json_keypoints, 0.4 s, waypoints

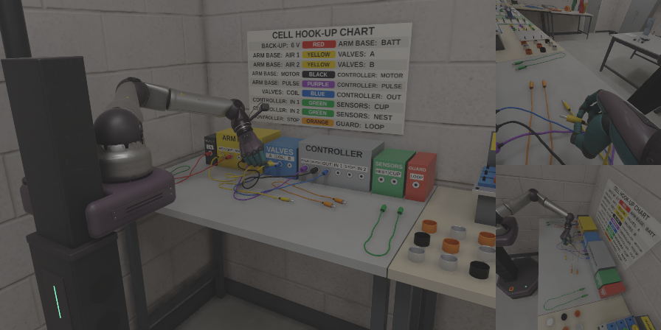R 571 -101 98, 29 -34 -89, -82 -57 -5, 1, tips 17 35 106, 19 56 108, 6 45 62, -11 43 56, -22 41 51. Base. Camera -541 -783 509, 79 54 -29, 56 -83 -4
{"arm": {"points": [535.4, -60.5, 204.8, 579.2, -95.0, 98.1, 562.1, -107.1, 97.0], "thumb": [17.2, 34.8, 106.1], "index": [19.0, 56.3, 108.1], "middle": [6.3, 45.4, 62.3], "ring": [-10.5, 42.6, 55.8], "little": [-22.0, 41.4, 51.3]}, "base": [0.0, 0.0, 0.000]}

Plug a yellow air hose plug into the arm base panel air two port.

{"arm": {"points": [562.9, 31.5, 205.2, 616.6, 21.7, 97.8, 606.5, 4.5, 96.2], "thumb": [18.6, 44.4, 101.3], "index": [19.8, 47.6, 103.6], "middle": [6.3, 45.4, 62.2], "ring": [-10.3, 42.5, 55.6], "little": [-21.5, 41.3, 51.4]}, "base": [0.1, 0.0, 0.000]}
